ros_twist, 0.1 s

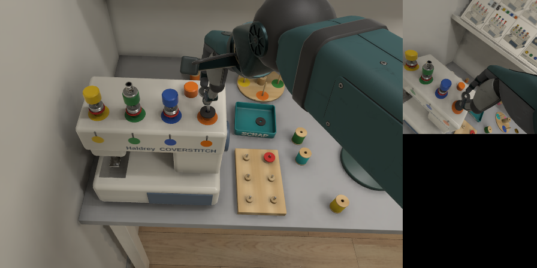R 553 -196 310, 14 14 -98, 78 -63 3, 11, tips 15 28 124, 16 63 125, 6 44 69. Base. Camera 317 71 687, 38 -43 -82, -71 -71 4

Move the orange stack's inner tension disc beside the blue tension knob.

twist: {linear: {x: 0.117, y: 0.103, z: 0.018}, angular: {x: 0.00, y: -0.01, z: 0.27}}
gripper: {position: 0.000}
thumb: {thumb_x: 0.000, thumb_y: 0.000, thumb_z: 0.000}
index: {index_x: 0.000, index_y: 0.000, index_z: 0.000}
middle: {middle_x: 0.000, middle_y: 0.000, middle_z: 0.000}
cmd_vel: {linear: {x: 0.000, y: 0.000}, angular: {z: 0.00}}
